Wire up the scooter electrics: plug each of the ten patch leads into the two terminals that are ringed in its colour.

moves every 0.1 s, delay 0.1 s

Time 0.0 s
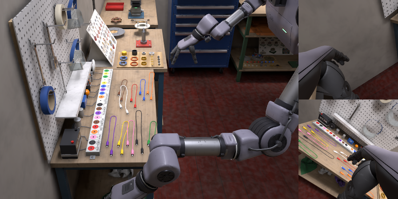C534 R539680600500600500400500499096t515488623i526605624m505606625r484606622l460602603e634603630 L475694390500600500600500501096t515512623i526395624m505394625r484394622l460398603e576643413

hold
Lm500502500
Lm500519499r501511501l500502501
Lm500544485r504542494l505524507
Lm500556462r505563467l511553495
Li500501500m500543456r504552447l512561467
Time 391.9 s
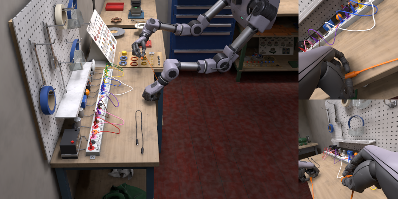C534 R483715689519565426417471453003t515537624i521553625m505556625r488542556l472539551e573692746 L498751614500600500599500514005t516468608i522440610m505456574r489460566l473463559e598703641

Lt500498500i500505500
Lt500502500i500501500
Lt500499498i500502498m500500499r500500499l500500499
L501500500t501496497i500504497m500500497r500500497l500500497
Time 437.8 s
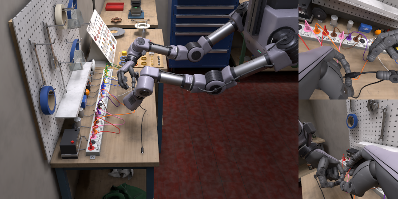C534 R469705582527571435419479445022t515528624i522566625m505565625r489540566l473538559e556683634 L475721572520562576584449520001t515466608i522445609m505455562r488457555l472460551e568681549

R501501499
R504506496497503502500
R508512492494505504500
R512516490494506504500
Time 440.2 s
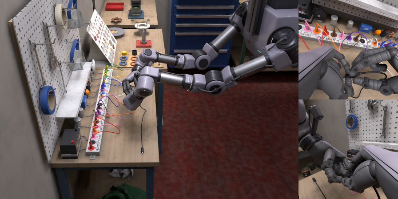C534 R474715574517567428417471453004t515537624i521556625m505556625r489540561l473538555e565694630 L475721572520562576584449520001t515466608i522445609m505455562r488457555l472460551e568681549

Rt502513495r500501497l500501498
R500500500
L500500500t501497499i500503499
Rr500501498l500501498 Lt500501500i500501500
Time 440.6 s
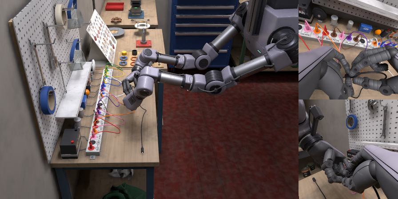C534 R474715574517567428417471453004t515537624i521556625m505556625r488541557l473539553e565694630 L475721572520562576584449520001t515466608i522445609m505455562r488457555l472460551e568681549

L500501499i500499500
Lt500501500
Rr500502499l500501499 L500501496i500499500
L500499492t500501500i500498500
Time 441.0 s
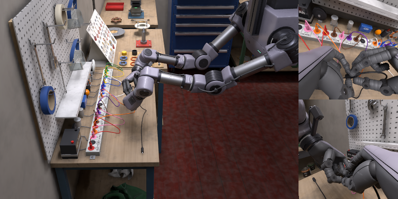C534 R474715574517567428417471453004t515537624i521556625m505556625r488542556l472540551e565694630 L475721571520562576584449520004t515468608i522444609m505455562r488457555l472460551e568681549

L500498486499500501500t500505500i500494500m500500501r500501501l500500501
L500497481498500501500i501493500m500501505r500502505l500501504
L501500475494501502500t501503500m500502507r500501505
L503503466489502504500t501500500m500502507r500501505l500501505
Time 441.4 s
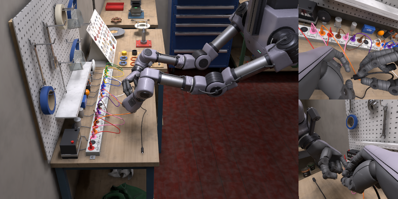C534 R474715574517567428417471453004t515537624i521556625m505556625r488543555l472540551e565694630 L475720563519565573585452522011t515472608i522437609m505456567r488458559l473461554e568682545

L506509458484502506500m500501507r500501505l500501504
L509513451480503508500m500500505r500501505l500501504
L511515448477503509500r500501504
L511515446476504509500
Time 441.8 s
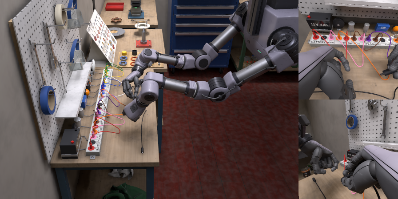C534 R474715574517567428417471453004t515537624i521556625m505556625r488543555l472540551e565694630 L477725546514582556589465528010t515472608i522436609m505457573r489459565l473462558e571686542

L512516446475504508500l500500501
L513516446475504507500
L514515449475504507500
L513514453477504506500
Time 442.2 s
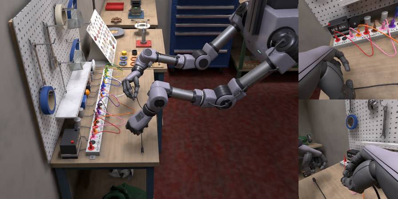C534 R474715574517567428417471453004t515537624i521556625m505556625r488543555l472540551e565694630 L482732523506597524594487531010t516472608i522436609m505457574r489460566l473462559e578695538

L510511464482503505500
L507508475488502503500
L504504487493501502500
hold
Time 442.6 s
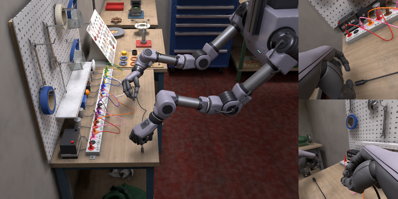C534 R474715574517567428417471453004t515537624i521556625m505556625r488543555l472540551e565694630 L485736508500600501596499529010t516472608i522436609m505457574r489460566l473462559e585701535

L500500499
hold
hold
hold
L500511501
